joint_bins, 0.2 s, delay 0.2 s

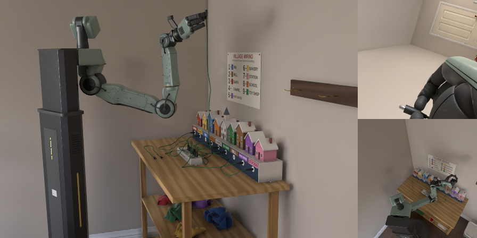R joints 54 67 117 -36 -74 100, 351 -559 779, 58 -72 39, -79 -61 4, 0, tips 23 42 128, 25 66 131, 8 54 76, -13 52 67. Torso joints 536. Base. Camera -1096 -1793 613, 70 69 -17, 70 -71 -2

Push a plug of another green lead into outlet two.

125 127 131 121 125 102 0 129 128 128 129 128 127 128 128 128 128 128 128 128 128 128 128
